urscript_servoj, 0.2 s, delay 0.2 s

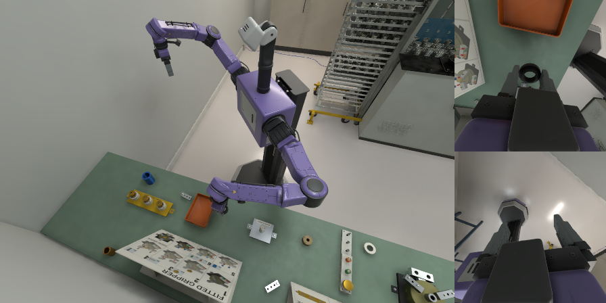R joints 156 56 51 86 0 -146 82, 451 -374 390, 0 0 -100, 0 -100 0, 94. L joints 150 84 33 116 -50 -108 22, 424 397 123, 1 -1 -100, -66 -75 0, 44. Torso joints 747. Base. Camera 460 731 1021, -15 -57 -81, -94 34 -7
servoj([2.7179, 0.9770, 0.8958, 1.4939, -0.0020, -2.5464, 1.4325]) # right
rq_move(0) # right
servoj([2.6117, 1.4727, 0.5755, 2.0192, -0.8668, -1.8925, 0.3893]) # left
rq_move(135) # left
set_torso([0.747])
set_base([0.000, 0.000, 0.0000])

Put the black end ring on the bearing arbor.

servoj([2.7190, 0.9780, 0.8960, 1.4943, -0.0023, -2.5478, 1.4333]) # right
servoj([2.5409, 1.9188, 0.8594, 2.0483, -0.7861, -2.4461, 0.6260]) # left
rq_move(162) # left
set_base([0.000, 0.000, -0.0002])
